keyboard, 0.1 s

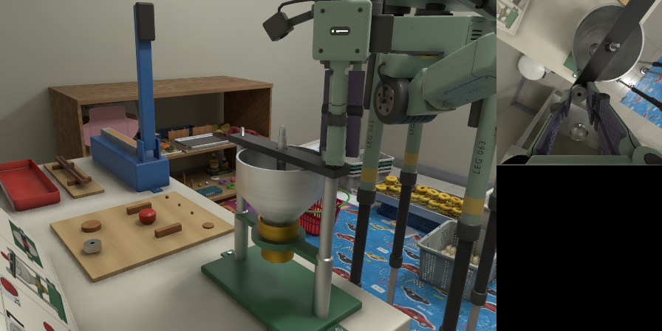R 102 118 437, 2 100 0, 32 0 95, 25. Camera 1158, 0 31 95, 100 -1 0

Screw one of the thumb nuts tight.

> s1 e12 x12
